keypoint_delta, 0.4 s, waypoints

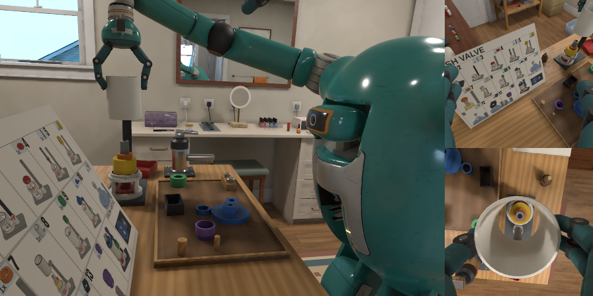R -239 33 769, 7 98 -20, -94 0 -33, 74, tips 0 -48 145, 12 43 146, -12 43 146. L 4 -93 364, -77 56 32, 41 4 91, 126, tips 0 75 145, 12 -74 147, -12 -74 147. Base. Camera 333, 1 23 97, 100 -5 0

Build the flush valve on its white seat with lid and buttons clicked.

R499585500485501493513499503t500520498i500484499m500484498 L500500500 B500500500
